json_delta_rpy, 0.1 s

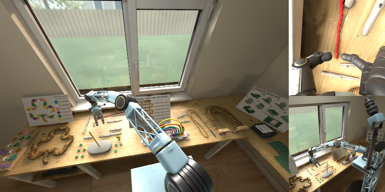R 779 551 40, -7 -2 -100, -97 -24 7, 25, tips 0 -26 158, 30 125 157, 0 23 160, -30 123 159. Base. Camera 23 188 905, 75 -14 -65, -19 -98 0

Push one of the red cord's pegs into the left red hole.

{"arm": {"position": {"x": -1.2, "y": -0.2, "z": -7.6}, "rotation": {"roll": -0.1, "pitch": 0.0, "yaw": -0.4}, "grip": 0.15, "middle": {"middle_x": 0.0, "middle_y": 1.2, "middle_z": 0.9}}}
